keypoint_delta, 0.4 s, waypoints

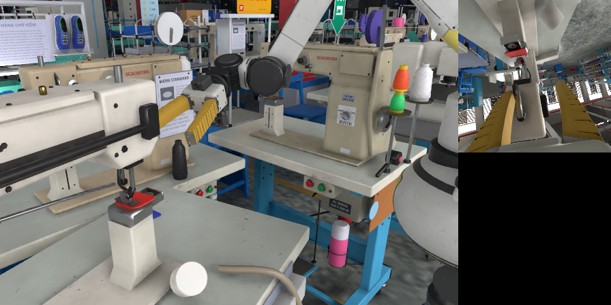R -122 217 672, -48 34 -81, 86 1 -51, 87. Camera 1308, 0 36 93, 100 0 0

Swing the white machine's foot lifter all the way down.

R500496526505501496498500502
